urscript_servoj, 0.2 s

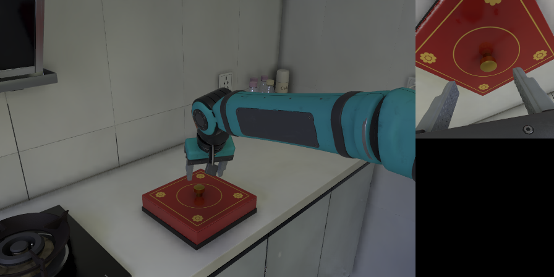R joints -12 -18 120 -12 53 26, 562 73 148, 45 -7 -89, 15 99 0, 70. Camera -181 382 587, 85 -36 -39, -39 -92 0
servoj([-0.2174, -0.3071, 2.0923, -0.2066, 0.9215, 0.4521])
rq_move(92)

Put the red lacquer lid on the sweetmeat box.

servoj([-0.2286, -0.3749, 2.0591, -0.1975, 1.0251, 0.4391])
